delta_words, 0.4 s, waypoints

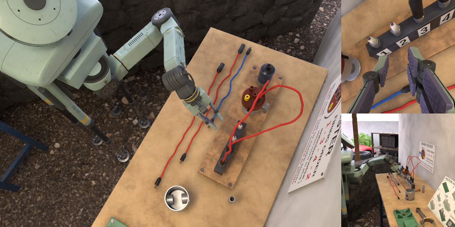R 56 1008 383, 54 77 -33, -78 30 -55, 28. Camera 1145, -10 92 38, 99 11 0

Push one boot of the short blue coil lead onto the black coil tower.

R right 45 down 7 away 127 tipaway 22 cw 19 tipright 5
